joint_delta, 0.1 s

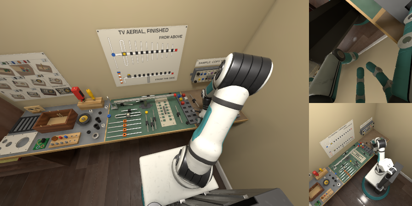R joints 39 24 121 -21 66 87, 264 -268 70, -56 4 -82, -32 -93 17, 26, tips 0 -21 147, 116 -38 126, 12 17 146, -13 17 147, -113 -36 129. Torso joints 665. Base. Camera 17 168 758, 63 -15 -77, -23 -97 0

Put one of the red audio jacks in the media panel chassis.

R516486528486488498501t500500499i499501501m501501500r500500500l501500501 B500500500
